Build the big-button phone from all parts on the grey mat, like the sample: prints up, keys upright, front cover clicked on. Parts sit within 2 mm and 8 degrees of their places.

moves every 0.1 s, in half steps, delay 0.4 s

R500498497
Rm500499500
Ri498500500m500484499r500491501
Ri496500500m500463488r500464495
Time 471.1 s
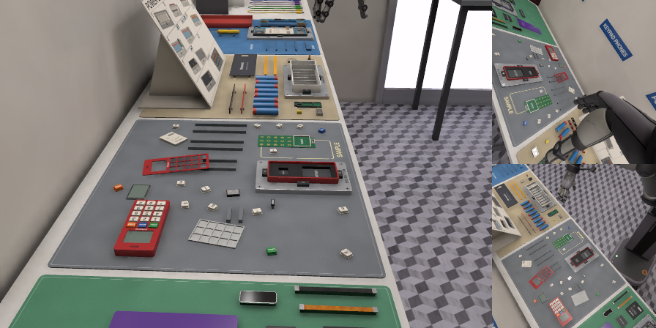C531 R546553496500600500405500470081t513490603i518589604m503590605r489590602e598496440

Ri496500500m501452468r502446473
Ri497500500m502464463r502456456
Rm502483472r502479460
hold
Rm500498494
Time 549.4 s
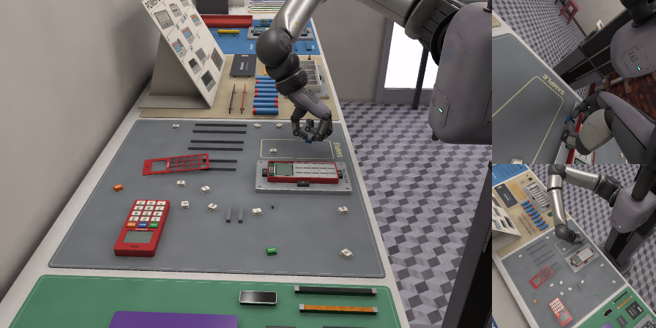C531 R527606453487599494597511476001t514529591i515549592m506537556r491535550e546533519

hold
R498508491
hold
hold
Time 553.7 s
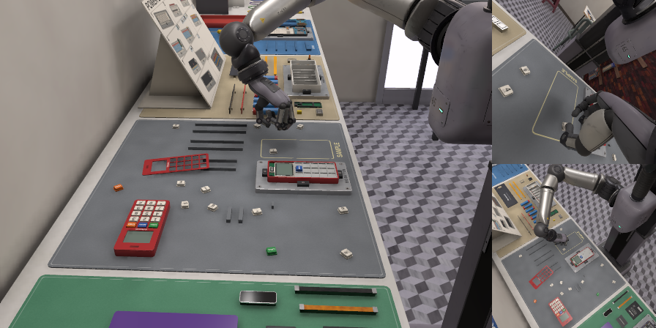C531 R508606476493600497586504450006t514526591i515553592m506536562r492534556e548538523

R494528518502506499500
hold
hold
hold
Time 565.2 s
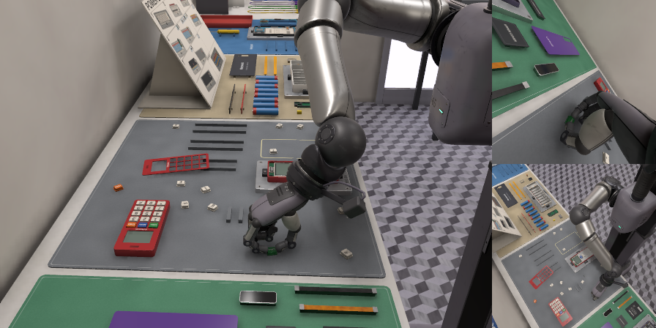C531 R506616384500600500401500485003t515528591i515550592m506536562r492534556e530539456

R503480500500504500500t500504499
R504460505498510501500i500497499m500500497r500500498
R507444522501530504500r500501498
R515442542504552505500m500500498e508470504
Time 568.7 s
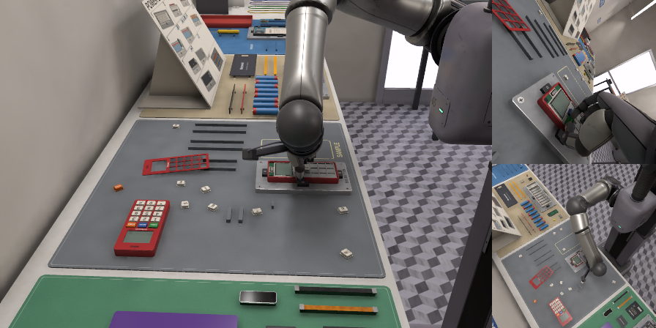C531 R521611433515598514508485598003t514527591i515549592m506536557r492535551e531531462

R499498498
hold
hold
hold
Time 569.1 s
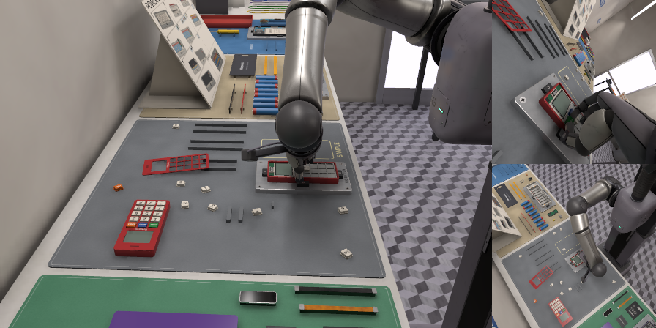C531 R521611433515598514508485598003t514527591i515550592m506536557r492535551e531531462

Rt500501499i500498499
Rt500500499i500499500
Rt500498500i500502500
Rt500497500i500503500
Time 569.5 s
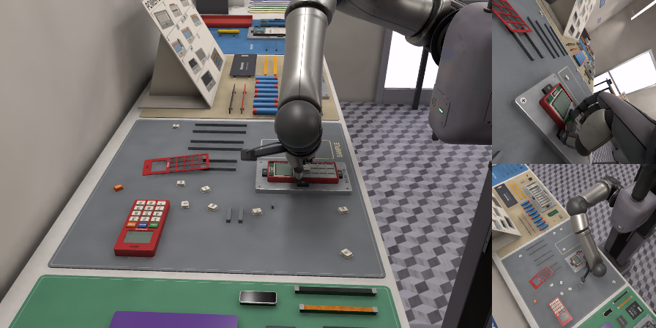C531 R521610433515598514508485598003t514527591i515550592m506536557r492535551e531531462

Rt500498501
R502500499t500500501m500500502r500500502
Rt500501500m500500504r500499503
Rr500499503
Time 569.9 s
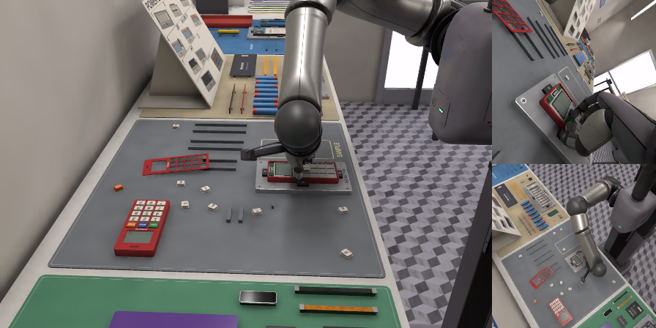C531 R521610433514598514508485598005t514526590i515551592m506536557r492535551e531531462

R496490498m500500503r500500503
R486474498498496501500r500500502
R461466496497486502500
R427472492494472505500
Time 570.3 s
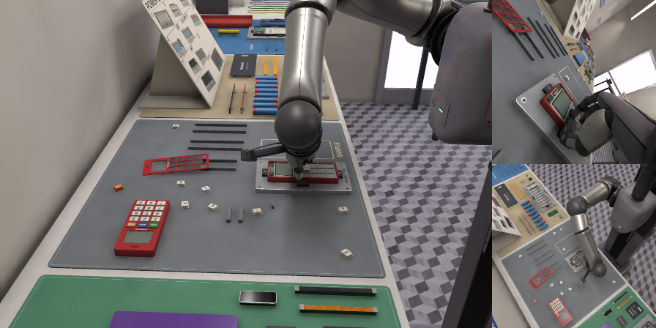C531 R521611432515598514508485598006t514526591i515553592m506536560r492534554e531531462

R398484487489458509500
R375494485486444511500
R369498484483438511500
R371498485483438511500
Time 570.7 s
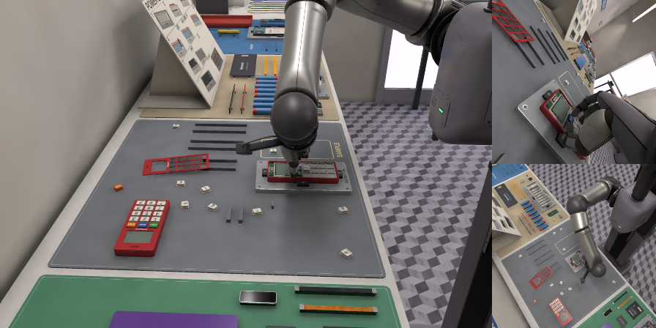C531 R517607432513598513504486599006t514526590i515553592m506536562r492534555e531530463

R383502488483446508500
R400510490487456506500
R425522493491468505500
R455530495494480502500
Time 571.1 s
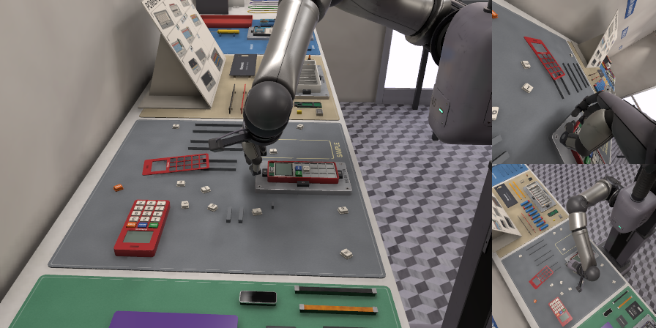C531 R493606429504600507470495595006t514526590i515553592m506536562r492534555e531531463

R479528496497490502500
R494518499
R502508499498498501500
hold
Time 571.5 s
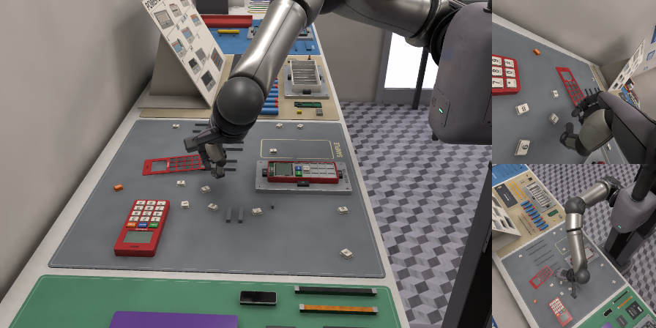C531 R479609427501600501450500587006t514526590i515553592m506536562r492534555e529534464

hold
hold
hold
hold
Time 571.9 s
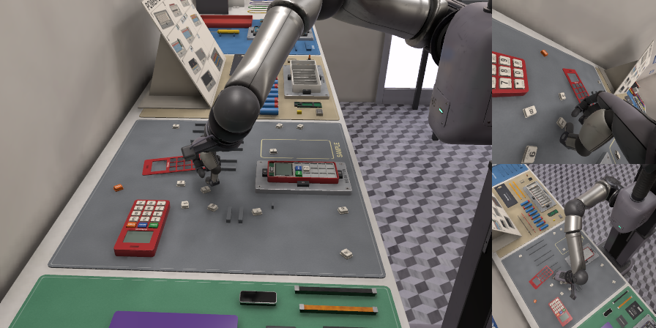C531 R478611427500600500448500586006t514526590i515553592m506536562r492534555e529536464

R499510498
R498522497
R498528497
R498524497
hold
R502506499501500502500
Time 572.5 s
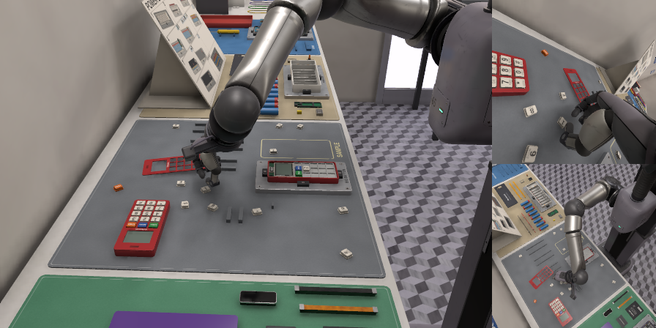C531 R478613427500600500448500586006t514526590i515553592m506536562r492534555e529537464

hold
hold
hold
Rt500504500i500495500
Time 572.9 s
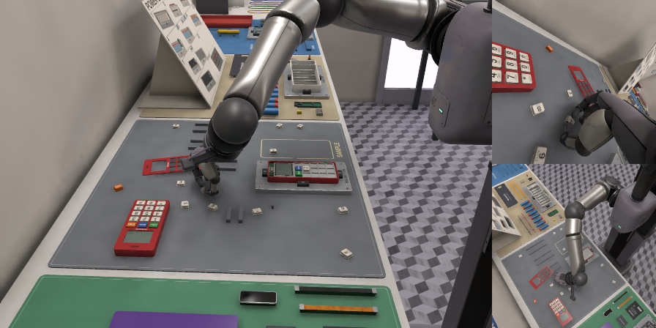C531 R477616427500600500448500586006t514526590i515553592m506536562r492534555e528539463

Ri500494500
Rt500504500
Rt500501500i500496499
Rt501501499i501497498r500500499
Rt501501498m500500498r500500498
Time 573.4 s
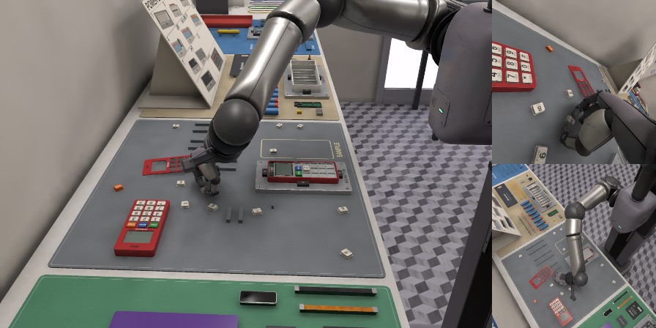C531 R477616427500600500448500586003t514528590i515551592m506536562r492534555e528539462

R502496499500502500500t501503498i501496498m500500497
R503480500500506500500r500500497
R506462501499512498500m500500497
R520446502498534497500
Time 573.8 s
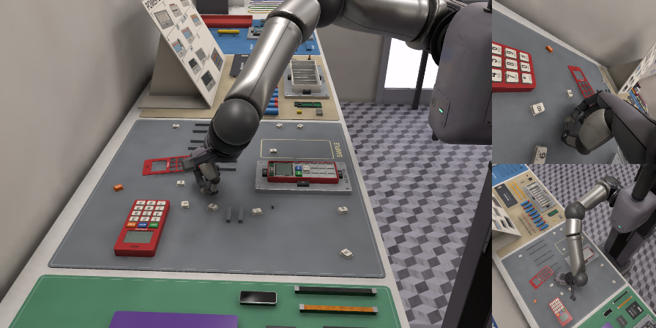C531 R477616427500600500448500586001t514528591i515548592m506536562r492534555e528539462

R535444503496556495500r500501498
R555456505496578495500
R566474506495590494500
R573490508495598494500
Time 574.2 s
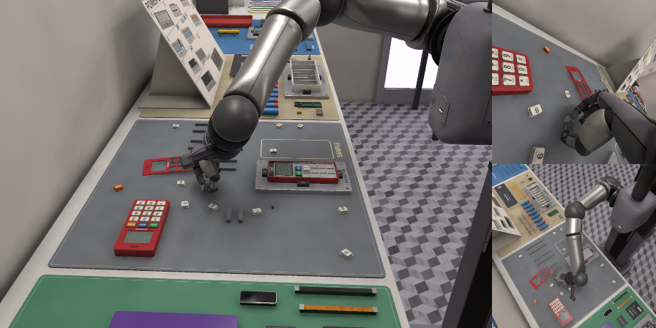C531 R478612427500600500452500588002t515528590i516548592m506536558r492534552e529537463

R573496508492600493500
R572498509493600495500
R572498509492600496500e496494544
R572500509490600497500
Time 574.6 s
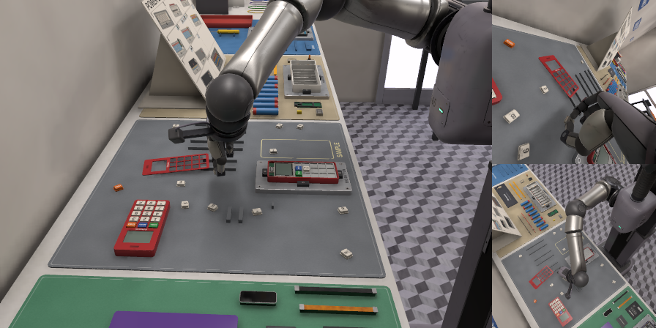C531 R487606428502600496495504600002t515528590i516548592m506536557r492535550e529536463

R570500508492602499500
R573500508490602500500
R575500507491600502500
R577498507491594502500
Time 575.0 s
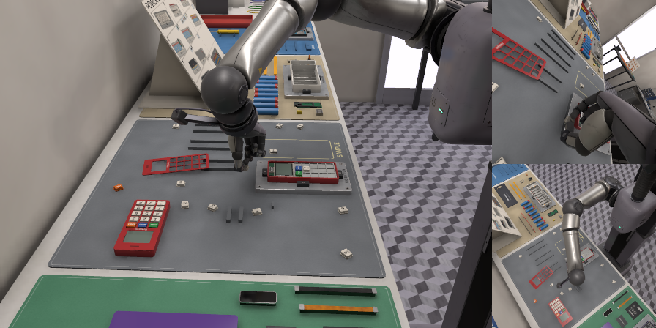C531 R499606429501600490552508585002t515528590i516548592m506536557r492535550e528536469

R576498506492588503500
R571502505494576502500
R562506504495562504500
R547512504497542502500
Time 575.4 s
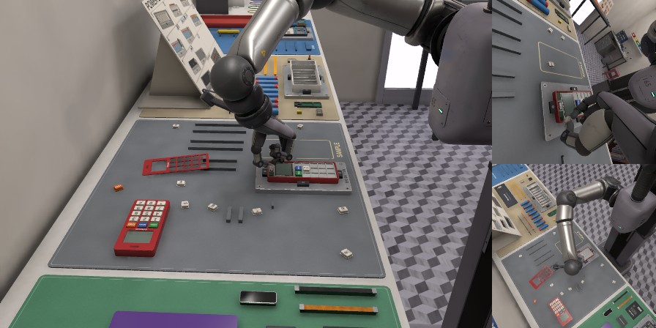C531 R511606431493599486590512541002t515528590i516548592m506536557r492535550e530532484

R532516502498526501500
R518514501
R507508499
hold
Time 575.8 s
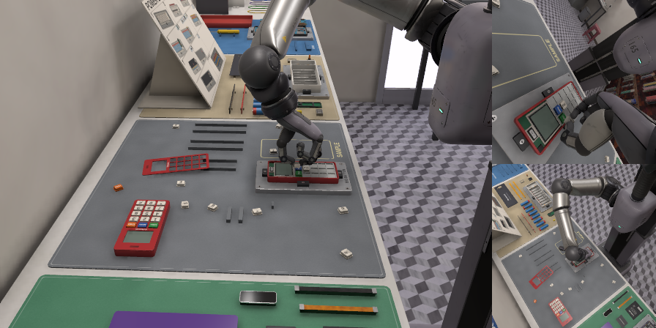C531 R521606432486598488599515502002t515528590i516548592m506536557r492535550e533529493

hold
hold
hold
hold
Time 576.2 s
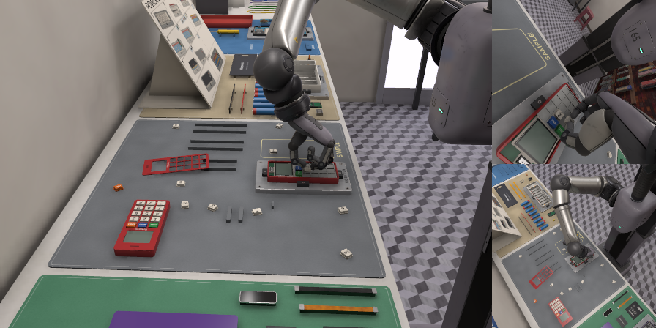C531 R525608432484598489598515490002t515528590i516548592m506536557r492535550e534529496

R500506497500496500500
R499512496498494501500
R499514496
R500510497
R503504500
R504502502
R505500503
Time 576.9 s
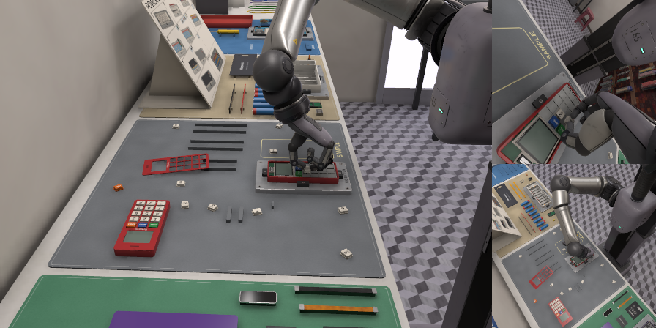C531 R525610432484598488599515493002t515528590i516548592m506536557r492535550e534530496

R505498503
hold
hold
hold
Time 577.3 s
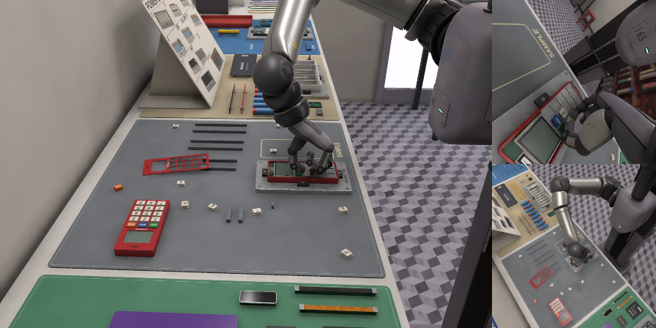C531 R525611432484598487599515493002t515528590i516548592m506536557r492535550e534530496

Rt500503499i500498499m500501499
Rt500501500i500499500m500500499
Rt500499500i500501500m500499500
Rt500498500i500502500m500499501
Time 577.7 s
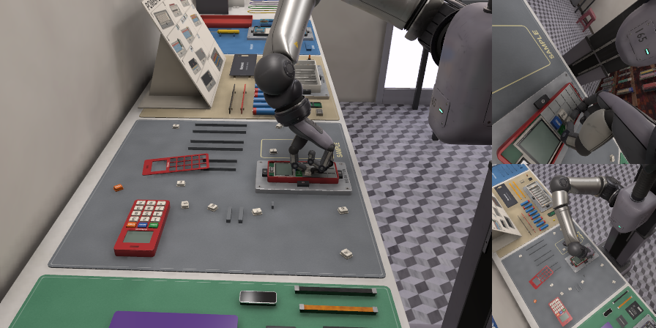C531 R525611432484598487599515493002t515528590i516548592m506536557r492535550e534530496

Rt500497500i500503500
Rt500499500i499504500m500500502r500499502
Rm500501503r500499503
Rt500501500m499501504r500499504
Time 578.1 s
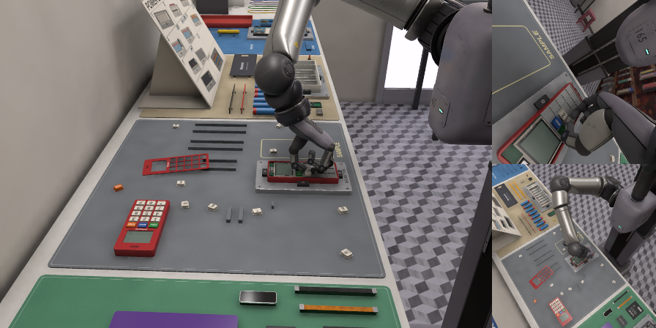C531 R525611433484598488599515493002t514527591i516548592m506536557r492535550e534530496

Rr500500503
Rr500500502
R499496498i500500499m500500501
R493484498502502499500
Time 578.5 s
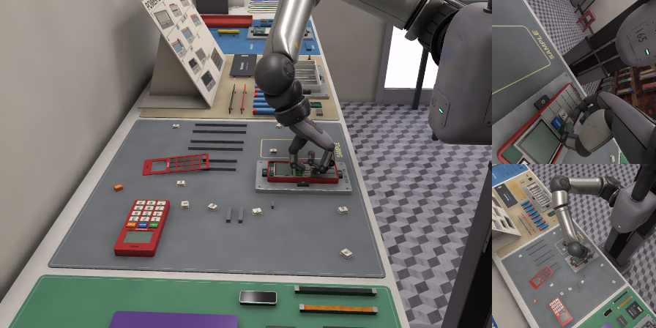C531 R525611433484598487599515493005t514526591i515552592m506536559r492534553e534530496

R482470497502508499500
R455468498503524498500
R428476496503540498500
R402488496503560495500
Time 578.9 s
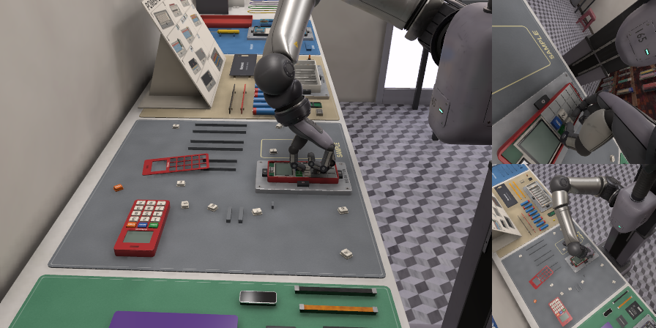C531 R525610433484598488599515493005t514526591i515553592m505536562r492534555e534530496

R392496496504572492500e483538495
R389498496503580490500e480556501
R392500496501582489500e482556499
R395500497501584489500e485554497
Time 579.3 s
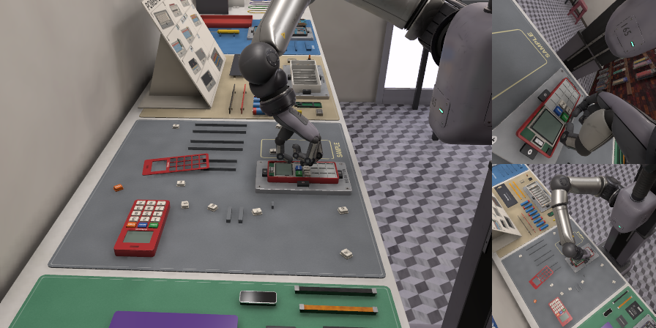C531 R514606432484598492595514473005t514526591i515553591m505536562r492534555e534530496

R397500495498584488500e487550493
R397500495497584490500e486548488
R395498497495584491500e486540483
R396498498497578492500e488538476
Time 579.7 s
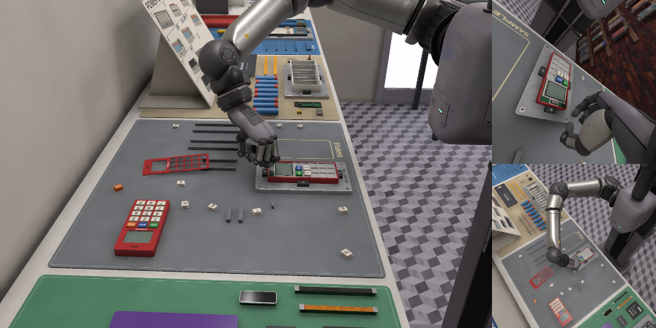C531 R498606432489599500577509437005t514526591i515553591m505536562r492534555e531537495

R403500498495568494500e487536467
R416510498496556495500
R432518498496542498500
R455526498497528500500
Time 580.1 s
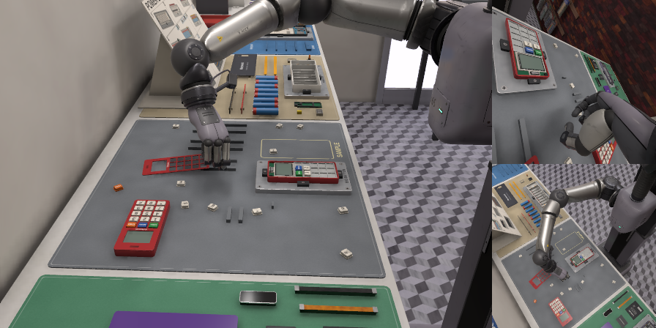C531 R478606432497600502532503405005t514526591i515553591m505536562r492534555e528546492

R476528499498516501500
R493520498
hold
R502502499
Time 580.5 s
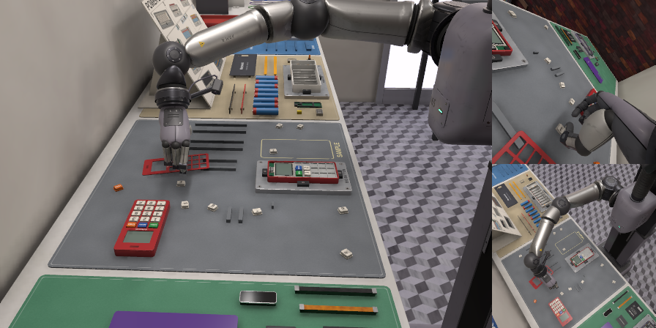C531 R465608432500600500505500400005t514526591i515553591m505536562r492534555e527552486

hold
hold
hold
hold
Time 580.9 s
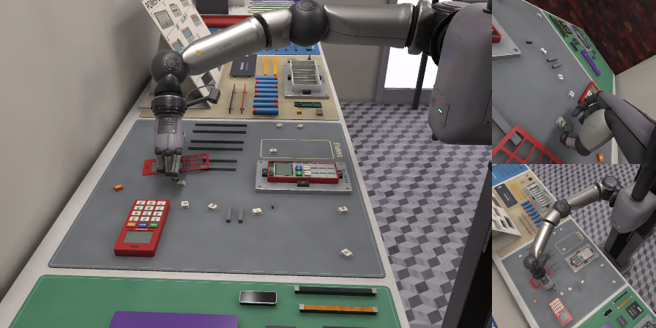C531 R464611432500600500502500400005t514526591i515553591m505536562r492534555e526554485

hold
hold
R503498498
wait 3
R507508499
R510518500
R510526500
R504522499
R503514498
hold
hold
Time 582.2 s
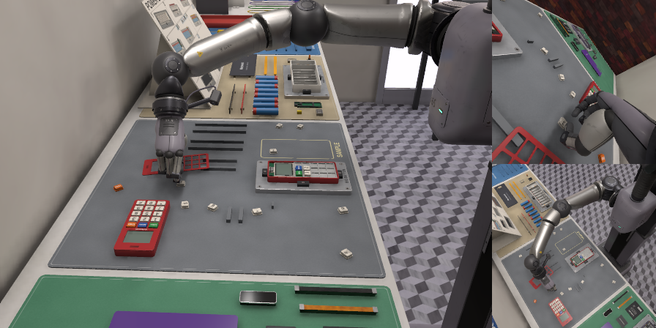C531 R465613432500600500502500400005t514526591i515553591m505536562r492534555e526554486

hold
Rt500504500i500496500
hold
Rt500504500i500495500
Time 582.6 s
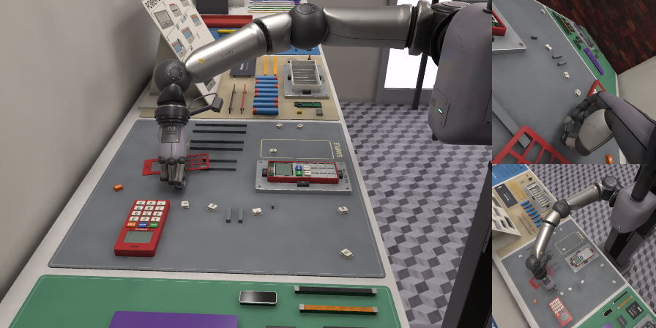C531 R465616431500600500502500400005t514526591i515553591m505536562r492534555e526556486

Rt500503500i501495500
Rt500500499i500498499
Rt501501498i501497498m500500498r500500498
R502496499m500500497
R503480500500498500500t501504498i501497498r500500497
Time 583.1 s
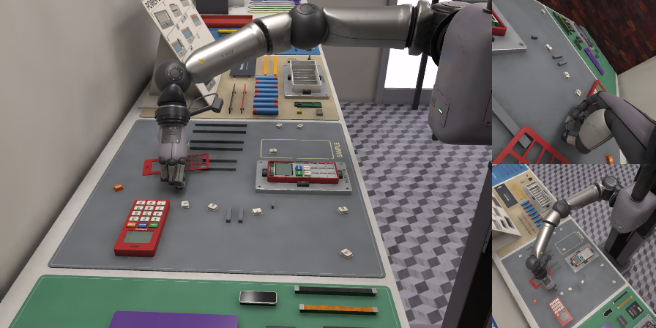C531 R465616431500600500502500400001t514529591i515550592m505536562r492534555e526556486

R507460499501494502500t500504499i500497499m500500497
R527444502504478502500r500500498
R552440504505460503500r500501498
R583456511505442506500
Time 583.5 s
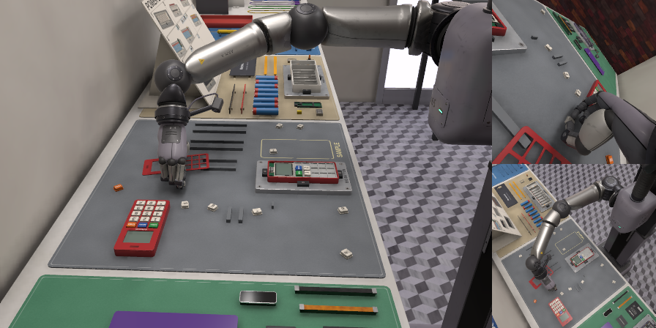C531 R465616431500600500502500400001t515528590i516548592m505536560r492534553e526555486

R604474515503430508500
R613490517505422509500
R613496517505416509500
R612498515503414510500
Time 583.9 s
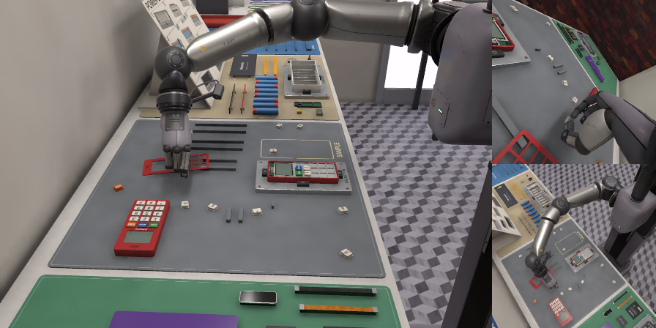C531 R470607432498600502516502401001t515529591i515549592m505536557r492534551e528549491

R611498514502414509500
R612500515500416510500
R613500517500418510500
R609498518497424510500
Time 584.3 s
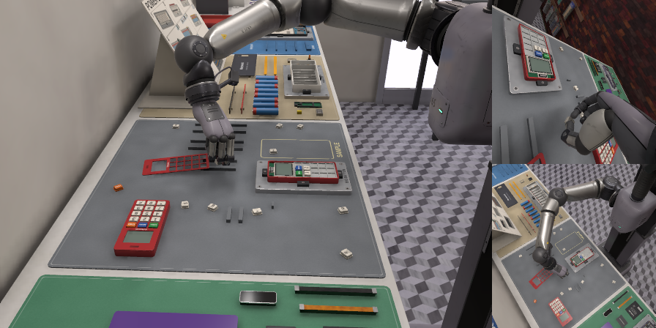C531 R488605435491600502558507419001t515529591i515549592m505536557r492535550e531545499

R602500516498432507500
R590502513497444505500
R577506510498456504500
R557510508498472501500
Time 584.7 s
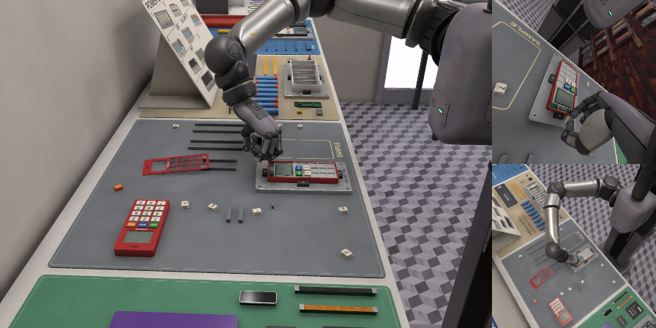C531 R507605438485599496589512456001t515529591i515549592m505536557r492535550e534542505

R539514504500484500500
R520514502500494500500
hold
hold
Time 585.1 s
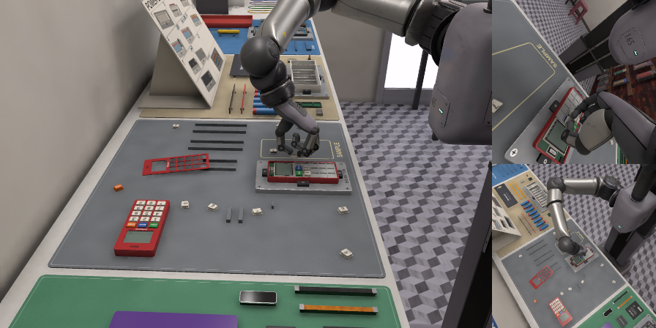C531 R522606440483598489598515487001t515529591i515549592m505536557r492535550e536541509

hold
hold
hold
hold
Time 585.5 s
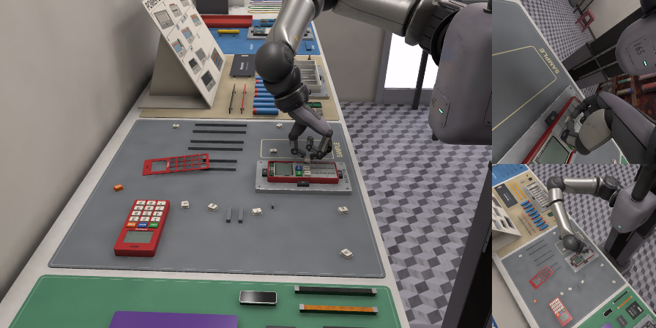C531 R525608441484598488598515491001t515529591i515549592m505536557r492535550e537542510

hold
hold
R500500497
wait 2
R500506500498496501500
R498514501497492500500
R498516501497492500500
R500512500498494501500
R503504500
R506500501
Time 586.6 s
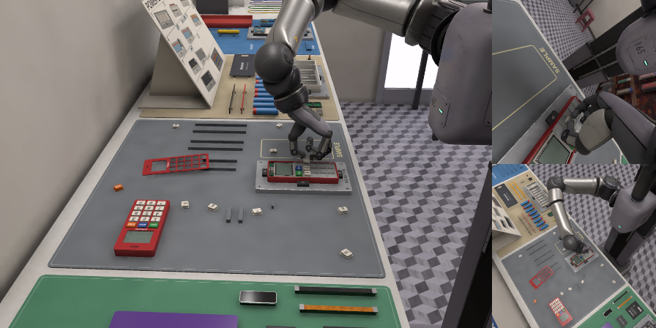C531 R525609441484598488598515492001t515529591i515549592m505536557r492535550e537542510

R504498502
R504498502
hold
hold
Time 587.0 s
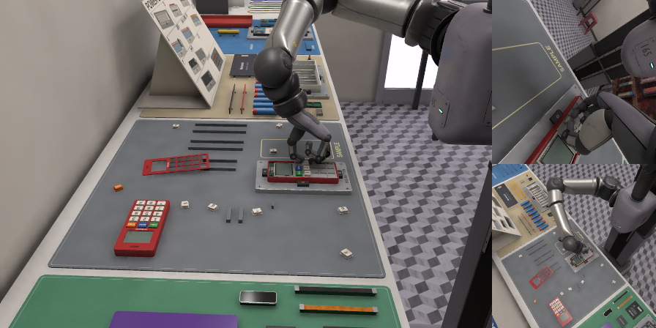C531 R525611441484598486599516495001t515529591i515549592m505536557r492535550e536543510

hold
R502500499t500503499m500500499
Rt500501500i500499500m500500499
Rt500499500i500501500m500500501
